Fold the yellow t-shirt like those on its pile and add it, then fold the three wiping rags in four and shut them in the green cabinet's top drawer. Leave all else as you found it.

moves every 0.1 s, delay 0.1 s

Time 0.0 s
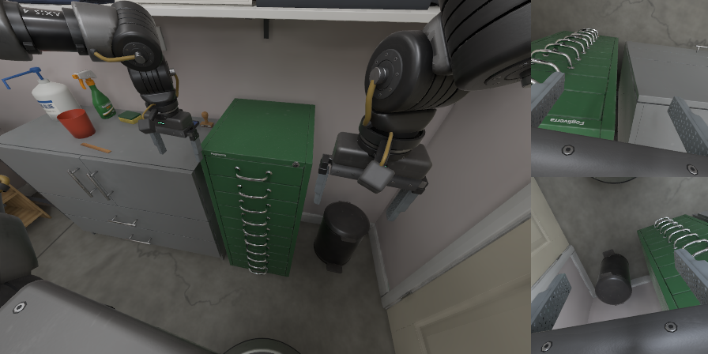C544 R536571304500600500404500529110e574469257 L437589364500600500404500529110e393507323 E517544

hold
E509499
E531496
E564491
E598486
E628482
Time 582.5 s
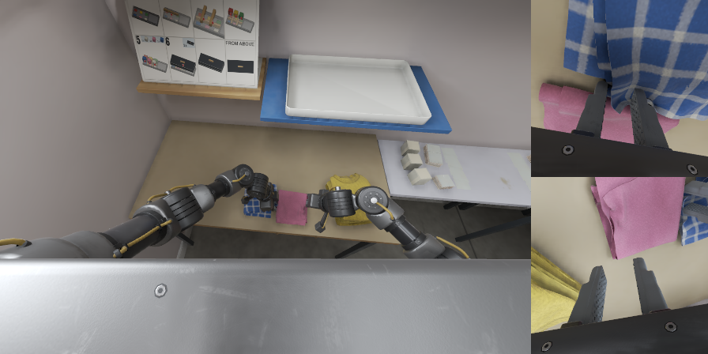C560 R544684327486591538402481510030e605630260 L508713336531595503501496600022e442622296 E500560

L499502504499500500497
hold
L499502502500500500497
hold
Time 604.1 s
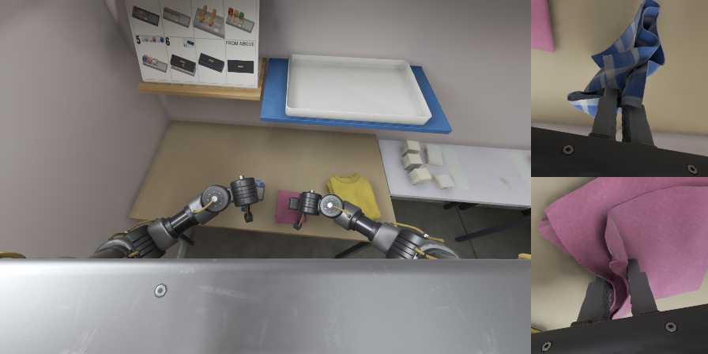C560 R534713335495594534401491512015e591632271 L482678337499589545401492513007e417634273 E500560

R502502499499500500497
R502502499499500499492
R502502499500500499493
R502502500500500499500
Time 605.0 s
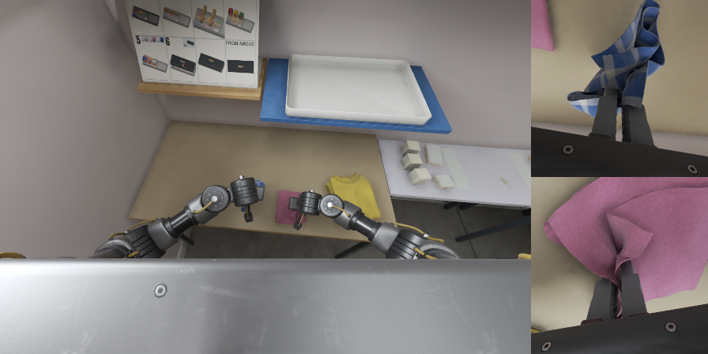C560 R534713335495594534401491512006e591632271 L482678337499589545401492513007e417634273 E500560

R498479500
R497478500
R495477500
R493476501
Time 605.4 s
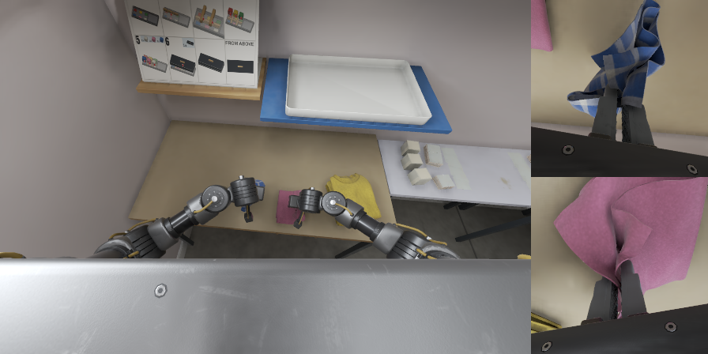C560 R533707335496594533401491512006e591633270 L482678337499589545401492513007e417634273 E500560

R491475501
R492477501e490504498
R494485500
R498493500
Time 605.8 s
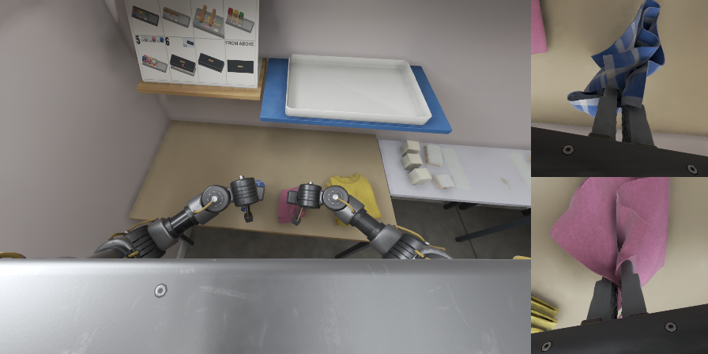C560 R530698335495594533401491512006e588634268 L482678337499589545401492513007e417634273 E500560

hold
hold
hold
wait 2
R496484501503500499500 L496486501501501500500
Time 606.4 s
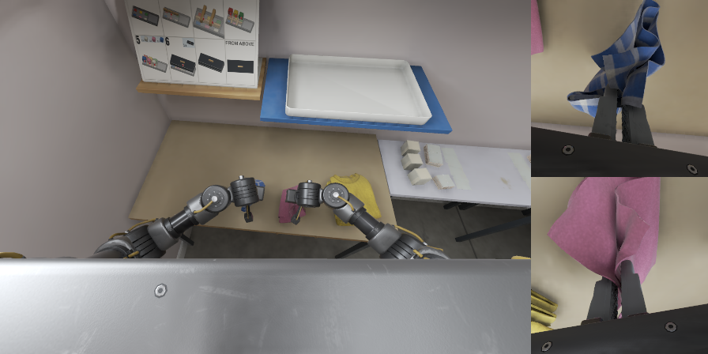C560 R530696335496594533401491512006e587634268 L482678337499589545401492513007e417634273 E500560

R492468503505500499500 L492472501
R488456503507500498500 L488462501502501500500
R489456502507499498500 L488463499e512508482
R495456502508498497500 L487464501503500500500e510506485
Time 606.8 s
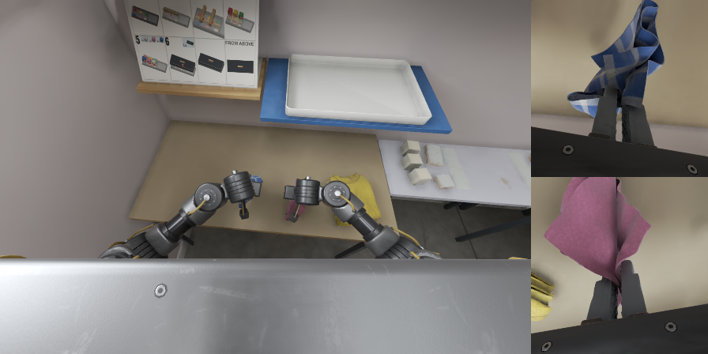C560 R527684336497592539401492512006e584635267 L479668338500588547401492514007e418636269 E500560

R502456503509498497500 L487466501504499499500e509505487
R506456502510498496500 L486467502505499498500e506504489
R507456502510498496500 L487467501504499498500
R507455502510497496500e491504491 L487466501504499498500
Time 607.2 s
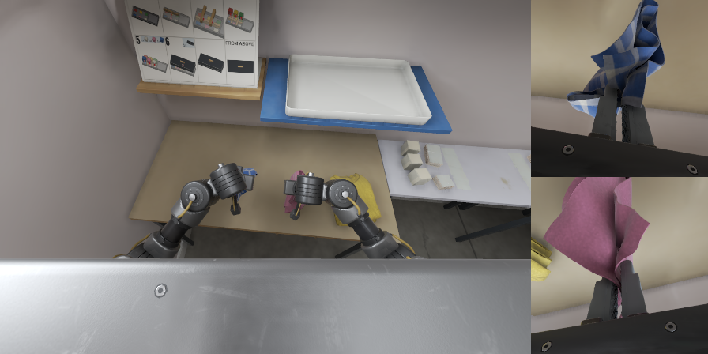C560 R527666337500586551400495507006e580638262 L474654338501586551401494513007e423639262 E500560

R507456501510497497500e489504490 L487468501504498498500
R508458501509498498500e488504491 L486470502505497497500
R509461502508500499500e489503492 L487473502506496496500
R510464502507501499500 L487475501506496496500
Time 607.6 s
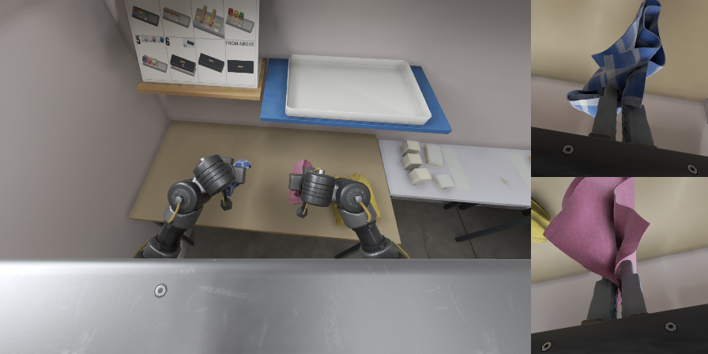C560 R530650337500579561400497504006e575640258 L469643339503583556401497510007e426640259 E500560

R510464502507501499500 L486475501506495496500
R510463501507501499500 L486475501506495495500
R510463502507501500500 L487475501507495495500
R510463502507501500500 L487475501507495495500
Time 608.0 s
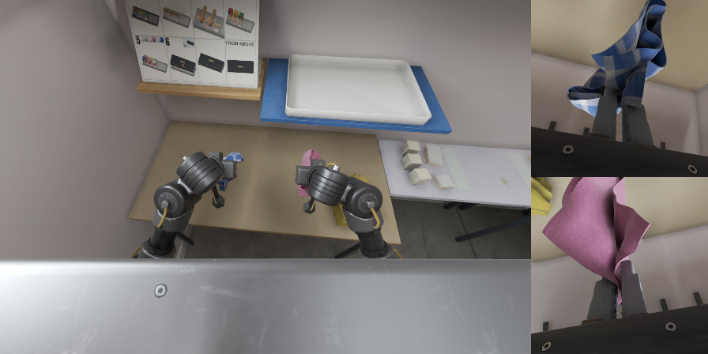C560 R534638338502574567400498505006e572640257 L464634339504578562400502504007e425640259 E500560

R510466502507501500500 L487476501506495496500
R507476501 L491484501
hold
L500499501
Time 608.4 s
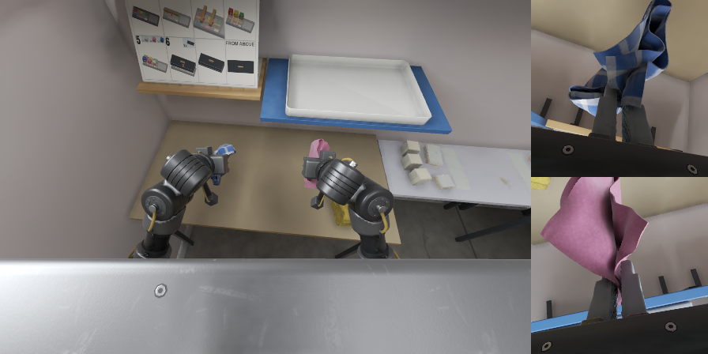C560 R537627338502570572400497506006e569640257 L460627339504574567400506500007e424640259 E500560

hold
R500500500
hold
hold
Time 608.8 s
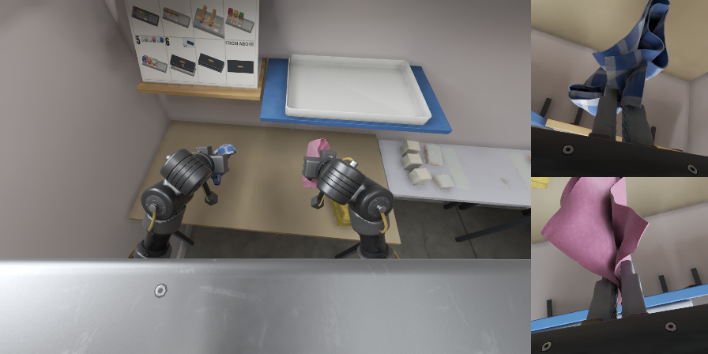C560 R537627338502569572400497506006e569640257 L460627339504574567400506499007e424640259 E500560

hold
hold
hold
hold
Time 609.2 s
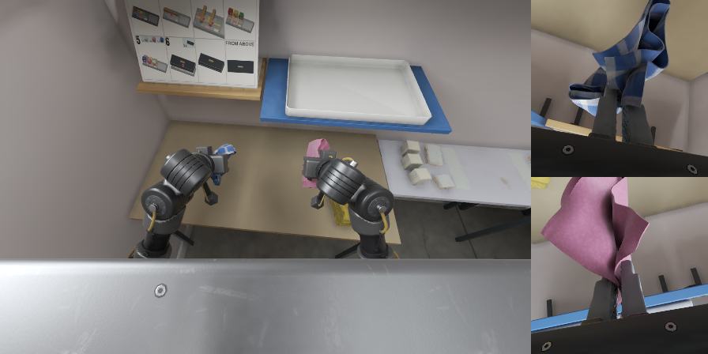C560 R537627338502569572400497506006e569640257 L460627339504574567400506500007e424640259 E500560

hold
hold
hold
hold
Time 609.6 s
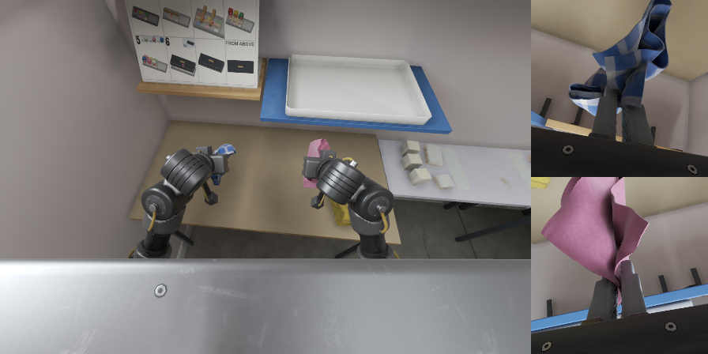C560 R537627338502569572400497506006e569640257 L460627339504574567400506500007e424640259 E500560

hold
hold
hold
hold
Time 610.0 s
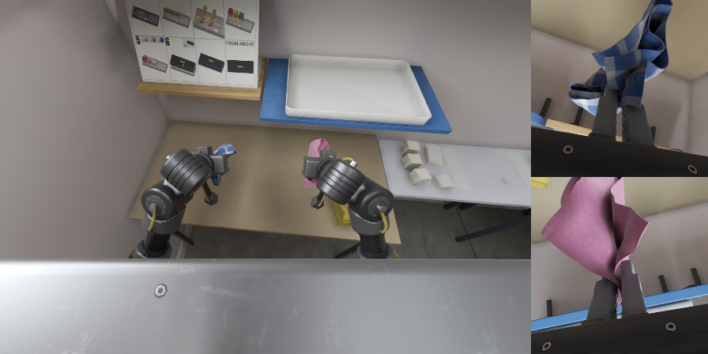C560 R537627338502569572400497506006e569640257 L460627339504574567400506499007e424640259 E500560

hold
hold
hold
hold
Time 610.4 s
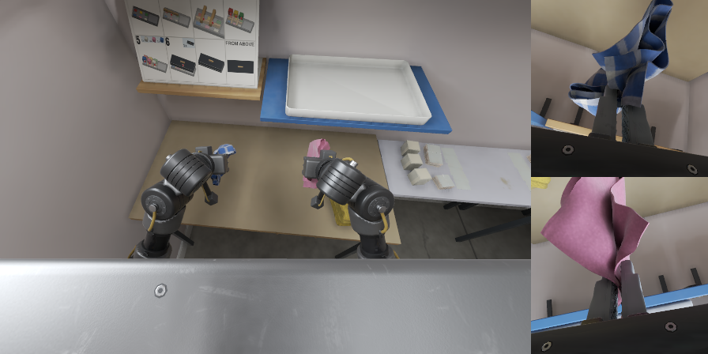C560 R537627338502569572400497506006e569640257 L460627339504574567400506500007e424640259 E500560

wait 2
B498500500
B493500500
B486500500
B477500500
B468500500
